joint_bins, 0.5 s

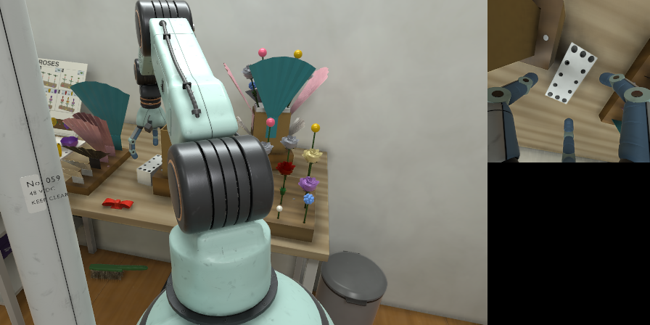R joints 13 54 62 2 56 -47, 613 -145 45, 0 0 -100, 84 55 0, 106, tips 0 -61 147, 53 31 147, -52 30 146. Torso joints 273. Base. Camera -376 212 570, 71 -51 -47, -55 -83 7

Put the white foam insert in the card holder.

127 134 127 128 123 124 140 128 140 128 118 122 128 138 122 128 128 128 128 128
